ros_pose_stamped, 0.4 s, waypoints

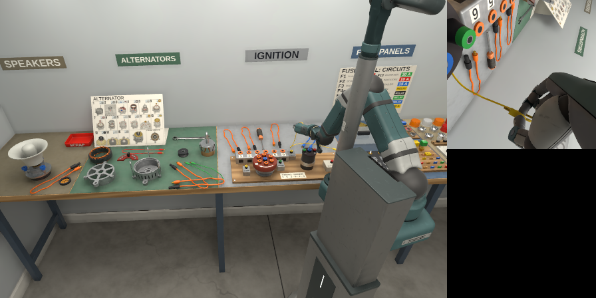R 85 661 1052, 58 75 -33, -78 62 4, 0, tips 19 38 106, 19 58 108, 7 45 63. Base. Camera -699 -531 1895, 22 78 -58, 96 -29 -2
pose: {position: {x: 0.0847, y: 0.6608, z: 1.0516}, orientation: {x: -0.342, y: 0.741, z: 0.266, w: 0.514}}
gripper: {position: 0.0000}
thumb: {thumb_x: 0.0187, thumb_y: 0.0385, thumb_z: 0.1057}
index: {index_x: 0.0185, index_y: 0.0575, index_z: 0.1076}
middle: {middle_x: 0.0065, middle_y: 0.0448, middle_z: 0.0628}
base: {forward: 0.0000, left: 0.0000, turn_left: 0.000}

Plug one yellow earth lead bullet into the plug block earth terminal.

pose: {position: {x: 0.0846, y: 0.6609, z: 1.0516}, orientation: {x: -0.342, y: 0.740, z: 0.267, w: 0.513}}
thumb: {thumb_x: 0.0189, thumb_y: 0.0464, thumb_z: 0.1012}
index: {index_x: 0.0201, index_y: 0.0501, index_z: 0.1035}
middle: {middle_x: 0.0066, middle_y: 0.0449, middle_z: 0.0628}
base: {forward: -0.1045, left: 0.0052, turn_left: -0.106}
